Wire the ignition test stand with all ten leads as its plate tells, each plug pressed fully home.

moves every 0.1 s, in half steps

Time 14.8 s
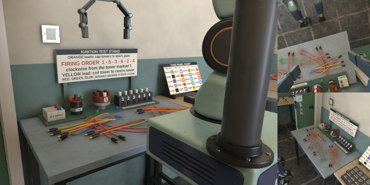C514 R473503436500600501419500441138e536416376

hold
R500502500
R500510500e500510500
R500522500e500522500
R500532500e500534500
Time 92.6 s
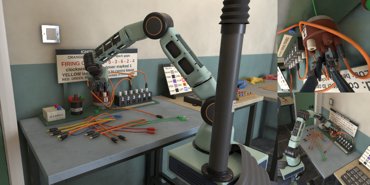C514 R450567552506556583400499507013e517490456

R500500500500500500507
hold
hold
R498496494
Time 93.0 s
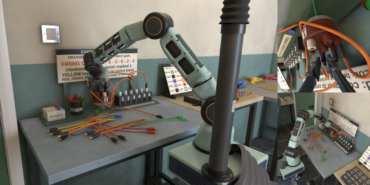C514 R450567552506556583400499507021e517490456

R497482482
R501468464498498498500
R514462449492498493500
R537466437481494484503
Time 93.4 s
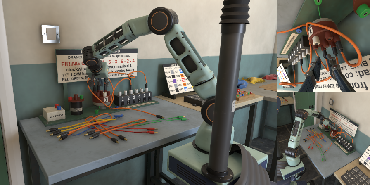C514 R452560543506559580400503505021e521487453

R567476433466490473500
R591484435455486464500
R600490434451482462500
R600492434449480464500
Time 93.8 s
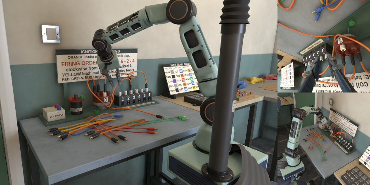C514 R471557529515578560404526489024e536478451

R599494436445480466500
R601500442440476467500
R594510453438474471500
R591520469436474471500
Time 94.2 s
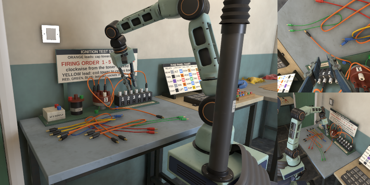C514 R492557517526593527417536458024e546475451

R583534489436472475500
R576550504435472479500
R566562523435472483500
R555568536439474487500
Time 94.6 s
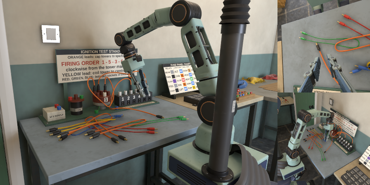C514 R507569520538592490434520428024e542479464

R543566542449480490500
R529554538460484495500
R518540529474488498500
R513524519486494499500
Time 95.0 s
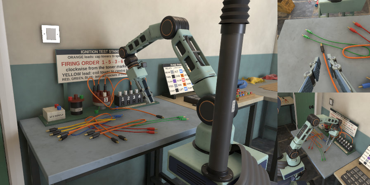C514 R514579527543585470442501418024e535490481

R505510508494498498500
hold
hold
hold
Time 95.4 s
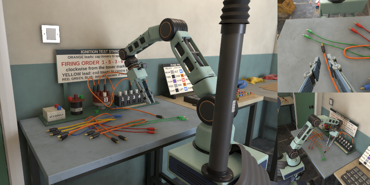C514 R514580528544584469442500418024e534492484

R513512489
R528524478
R540534471500498500500
R543540469
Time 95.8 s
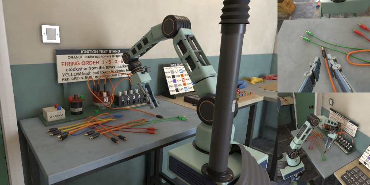C514 R520586523545584470443500418024e537490481

R534544475
R519540485
R511536493
R506528496
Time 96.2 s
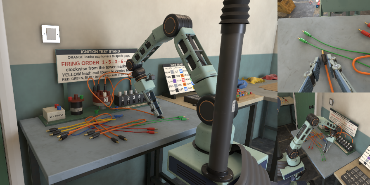C514 R525594520545584470443500418024e538489480

R502518498
hold
R500504500500500500490
R500504500500500500490
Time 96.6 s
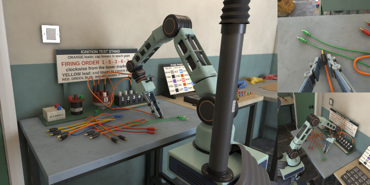C514 R525595520545584470443500418019e538489481

R500504500500500500490
R500502500500500500485
hold
hold
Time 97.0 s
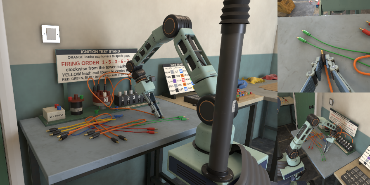C514 R525595520545584470443500418014e538489481

hold
hold
R500482500
R498462504504500504500
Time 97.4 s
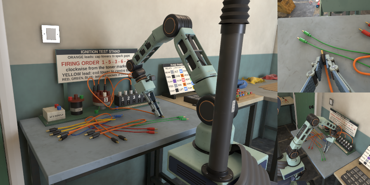C514 R525593520544584470443500418013e538489481

R489446517514500521500
R482444531525500538500
R477446540534500551500
R470456546538500557500
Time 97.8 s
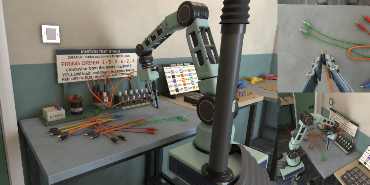C514 R520581527517598489443500418013e550479469

R468460550539498561500
R468460552539498561500
R466460553539500561500
R464462555539500559500
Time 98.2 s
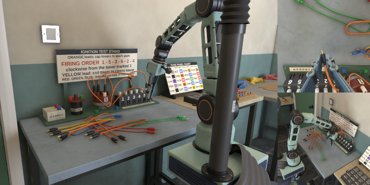C514 R513573538472595517444499417013e563472453

R468466552536500553500
R472472548532500549500
R474474544531500545500
R470476546529500542500
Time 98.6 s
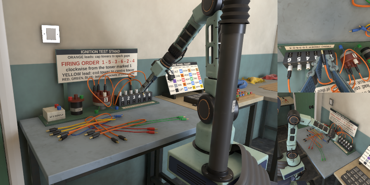C514 R507566548443573538444500417013e566471448

R468478546529500540500
R464484547525500534500
R454494547516500523500
R447506542507500511500
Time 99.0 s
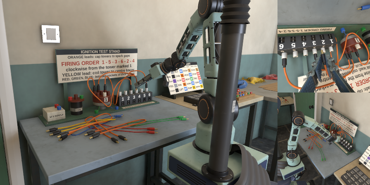C514 R499565558430555547445500417013e565473456

R447510534
R452506528
R460504525
R466502521
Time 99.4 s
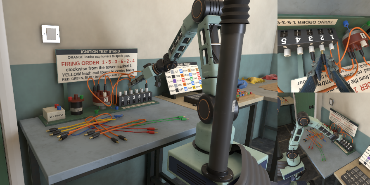C514 R490566564430554547445500417013e562475464

R471500518
R479498512
R490498505
R496500502
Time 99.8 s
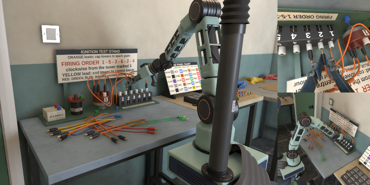C514 R486566567430554547444500417013e560476467

hold
hold
hold
R504500498
R508500497
